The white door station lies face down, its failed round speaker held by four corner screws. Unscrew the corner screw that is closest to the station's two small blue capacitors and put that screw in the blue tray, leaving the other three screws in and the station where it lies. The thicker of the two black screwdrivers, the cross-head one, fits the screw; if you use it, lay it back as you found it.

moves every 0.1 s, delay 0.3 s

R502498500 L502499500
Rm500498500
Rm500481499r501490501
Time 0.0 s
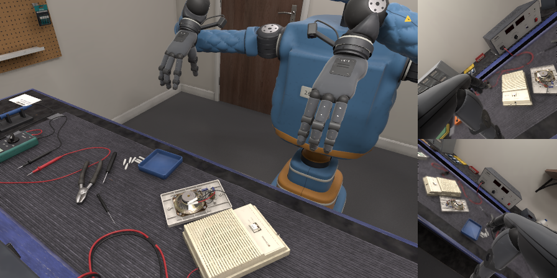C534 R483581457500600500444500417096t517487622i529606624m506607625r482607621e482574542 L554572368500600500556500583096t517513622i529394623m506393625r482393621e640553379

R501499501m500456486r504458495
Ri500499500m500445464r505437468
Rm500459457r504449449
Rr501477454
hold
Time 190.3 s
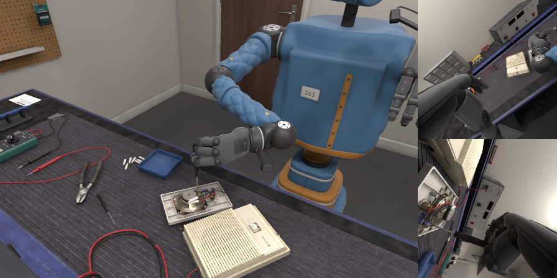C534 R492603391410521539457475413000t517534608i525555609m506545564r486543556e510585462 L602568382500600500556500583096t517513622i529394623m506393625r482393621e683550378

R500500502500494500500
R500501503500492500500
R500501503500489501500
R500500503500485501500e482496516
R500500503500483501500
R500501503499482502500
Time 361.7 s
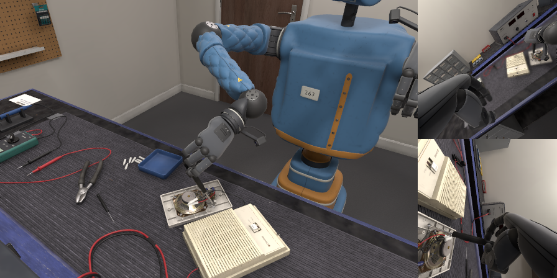C534 R488606379425566499478474406000t517538607i525560609m506545563r486543556e500555472 L602568383500600500555500583022t517473624i525434625m506434625r486433621e683551378

hold
R500499501500499499500
R501499501
R501499501499500500500
hold
R501499500500500500500
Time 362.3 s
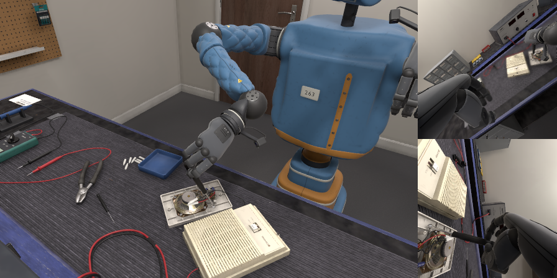C534 R488607378425567499478474406000t517538607i525560609m506545563r486543556e500555472 L602568383500600500555500583022t517473624i525434625m506434625r486433621e683551378

hold
R502498501
hold
R502498501
hold
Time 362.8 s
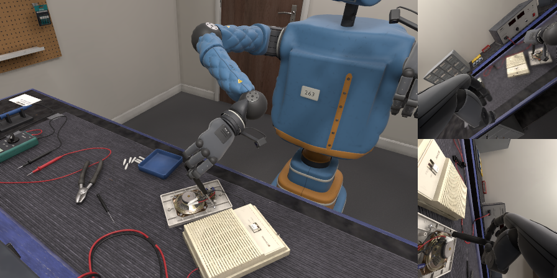C534 R489607378426567498478473406000t517538607i525560609m506545563r486543556e500555472 L602568383500600500555500583022t517473624i525434625m506434625r486433621e683551378

R501499501
R501499501
R502499501
hold
hold
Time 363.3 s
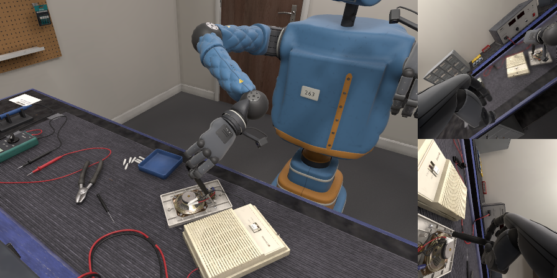C534 R489607378426567498478473406000t517538607i525560609m506545563r486543556e501555471 L602568383500600500555500583022t517473624i525434625m506434625r486433621e683551378

R501498501
hold
R501498501
hold
hold
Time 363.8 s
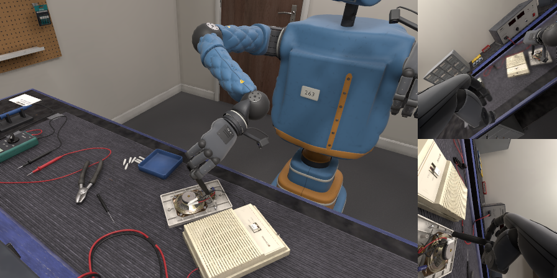C534 R490607378426567498478473406000t517538607i525560609m506545563r486543556e501555471 L602568383500600500555500583022t517473624i525434625m506434625r486433621e683551378

hold
R500498502
R499497503
R499496502
R499496502
R499496501
R498496501
R498497501
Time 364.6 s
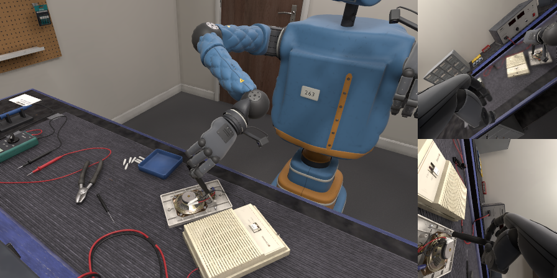C534 R490606378426567498478473406000t517538607i525560609m506545563r486543556e501555471 L602568383500600500555500583022t517473624i525434625m506434625r486433621e683551378

R498498500
R498498499
R499499499
R499499499
hold
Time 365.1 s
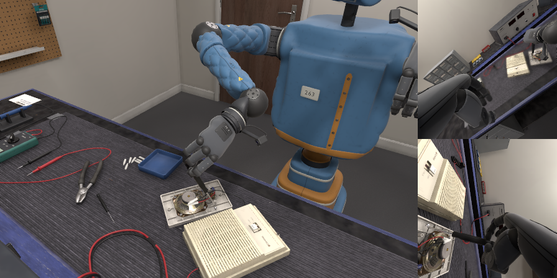C534 R489605378426567498478473406000t517538607i525560609m506545563r486543556e501555472 L602568383500600500555500583022t517473624i525434625m506434625r486433621e683551378

R499499500
R499500500
R500501500
R500501500
hold
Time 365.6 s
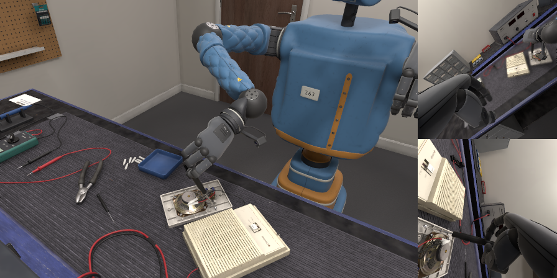C534 R488605377426567498478473406000t517538607i525560609m506545563r486543556e501555471 L602568383500600500555500583022t517473624i525434625m506434625r486433621e683551378

R501500501
hold
R501500501
hold
hold
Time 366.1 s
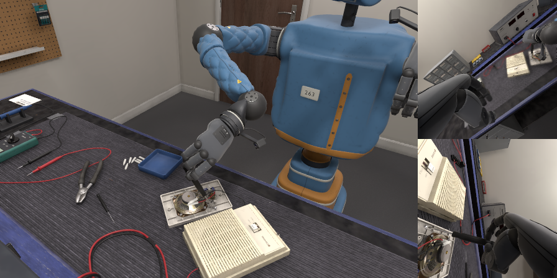C534 R488606376426567498478473406000t517538607i525560609m506545563r486543556e501556470 L602568383500600500555500583022t517473624i525434625m506434625r486433621e683551378

R500499502
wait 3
R501498502
R501498503
hold
hold
R501499502
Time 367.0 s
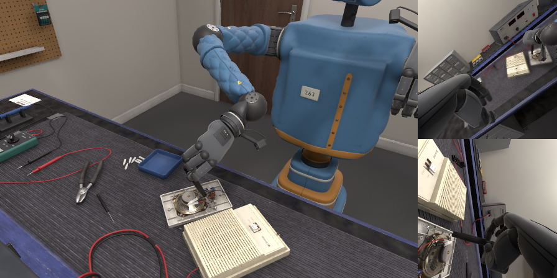C534 R488607376426567498478473406000t517538607i525560609m506545563r486543556e501556470 L602568383500600500555500583022t517473624i525434625m506434625r486433621e683551378

hold
hold
R500498503
hold
R501498502
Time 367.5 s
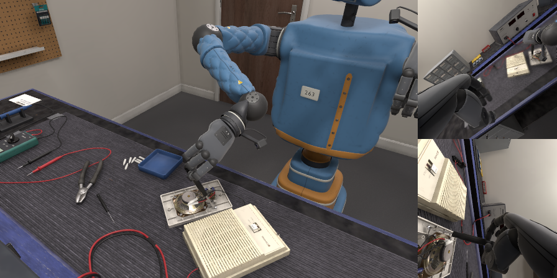C534 R489607377426567498478473406000t517538607i525560609m506545563r486543556e501556471 L602568383500600500555500583022t517473624i525434625m506434625r486433621e683551378

hold
R501499502
hold
hold
hold
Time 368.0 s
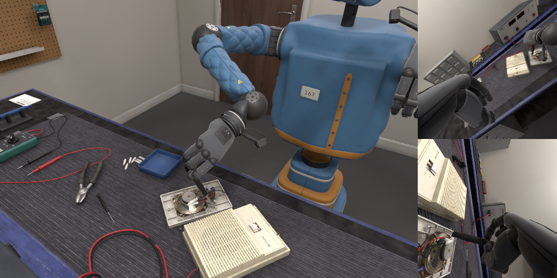C534 R489607377426567498478473406000t517538607i525560609m506545563r486543556e501556471 L602568383500600500555500583022t517473624i525434625m506434625r486433621e683551378

R499496501
R498493501
R498490501
R498488501
R497484502e501492501
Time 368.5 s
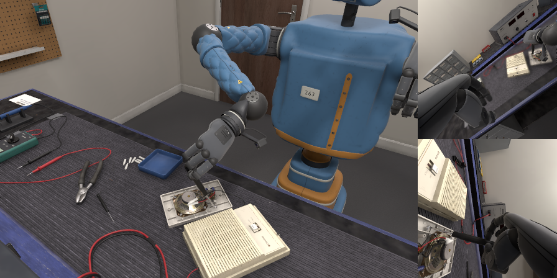C534 R489607377426567498478473406000t517538607i525560609m506545563r486543556e501556471 L602568383500600500555500583022t517473624i525434625m506434625r486433621e683551378

R496482504499502499500e501490502
R489483510496506495500t501505498
R482487516493510492500
R478493519492513491500
R477498520492514491500
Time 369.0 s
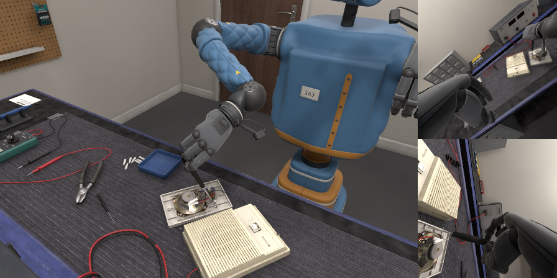C534 R487601377426567498478473406000t517538607i525560609m506545563r486543556e500552473 L602568383500600500555500583022t517473624i525434625m506434625r486433621e683551378

R477499520492514491500e491502512
R477499520492513490500
R477499520492514490500
R477500520492514491500
R477500520492514491500
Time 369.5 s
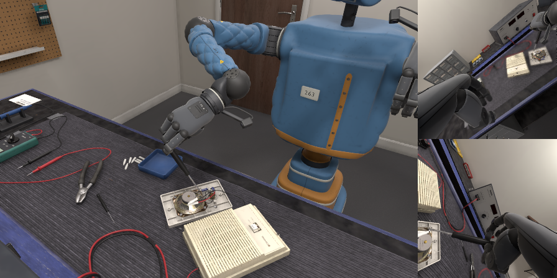C534 R477597386437577503455467417000t517538607i525560609m506545563r486543556e495552480 L602568383500600500555500583022t517473624i525434625m506434625r486433621e683551378

R477499520492513491500
R478499520492513491500
R478501521492514490500e493504514
R477503521492514490500e494502513
R477504520492513491500
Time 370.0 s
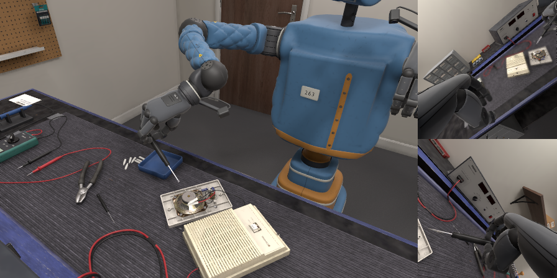C534 R464598398455589504427466440000t517538607i525560609m506545563r486543556e489555489 L602568383500600500555500583022t517473624i525434625m506434625r486433621e683551378

R478507520492513491500
R478508521492514490500
R477508521492514490500
R477509521492513491500
R478509521492513491500
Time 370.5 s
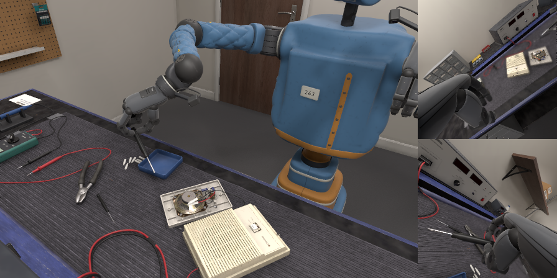C534 R452601408472596499410474466000t517538607i525560609m506545563r486543556e485558497 L602568383500600500555500583022t517473624i525434625m506434625r486433621e683551378

R478509521492513491500
R478508521492514491500e497504509
R478510521492514490500
R478511521492513491500
R479515520492513491500
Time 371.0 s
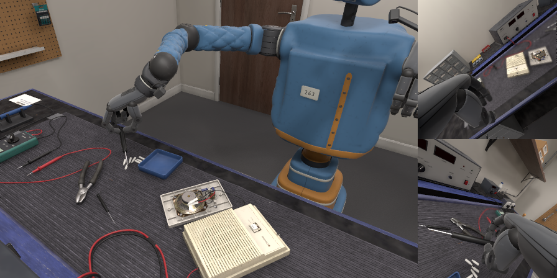C534 R439607419489599489401488494000t517538607i525560609m506545563r486543556e482563505 L602568383500600500555500583022t517473624i525434625m506434625r486433621e683551378

R484525516493510493500
R489536512496507495500
R495536506 L501499500
R500529502499501500500e501510497
R502515501
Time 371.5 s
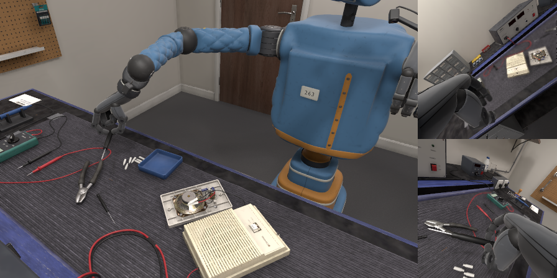C534 R428616429502597476402506518000t517538607i525560609m506545563r486543556e481567511 L602568383500600500555500583022t517473624i525434625m506434625r486433621e683551378

R502503501
hold
hold
hold
hold
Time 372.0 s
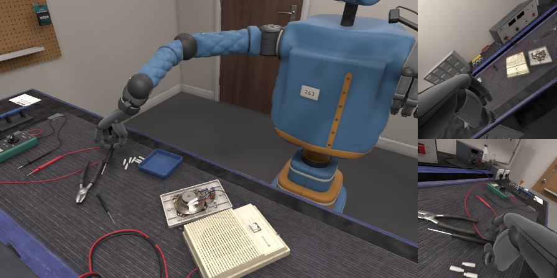C534 R427630430503596474403509521000t517538607i525560609m506545563r486543556e481572511 L602568383500600500555500583022t517473624i525434625m506434625r486433621e683551378

R501497500
R502497499
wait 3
R501505501
R501511501
R501512501 L501499501
